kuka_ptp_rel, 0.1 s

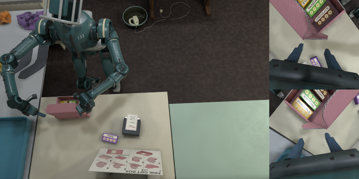R joints 103 32 -99 60 113 -83 57, 603 -197 217, 5 27 -96, 48 84 26, 64. L joints 87 24 -69 69 87 -94 84, 582 105 215, 9 -24 -97, -62 75 -24, 64. Torso joints 366. Base. Camera 929 513 1512, -36 -7 -93, -4 100 -5

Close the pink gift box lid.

R: PTP_REL {A1 -0.43, A2 -0.35, A3 0.01, A4 1.10, A5 -0.38, A6 0.87, A7 1.29}
L: PTP_REL {A1 -0.41, A2 -0.96, A3 -0.19, A4 -0.07, A5 -0.48, A6 0.50, A7 0.74}
